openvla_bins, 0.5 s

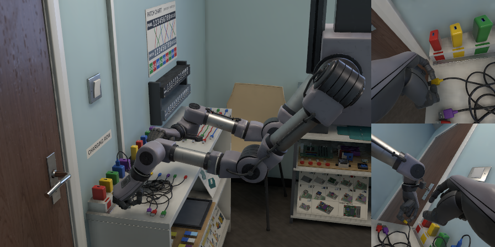R -109 108 1572, -46 79 -40, -43 -60 -68, 7, tips 21 28 125, 22 66 125, 5 34 76, -11 32 67, -26 33 61. L -184 275 1491, 14 84 53, 97 -22 8, 4, tips 15 -33 108, 22 -58 110, 5 -45 63, -12 -42 56, -28 -39 51. Base. Camera 785, -3 -94 -34

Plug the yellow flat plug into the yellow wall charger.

128 128 128 128 128 128 18 128 128 128 128 128 128 128 128 128 128 128 128 128 128 128 138 124 139 128 128 128 0 128 128 128 128 128 128 128 128 128 128 128 128 128 128 128 136 144 128
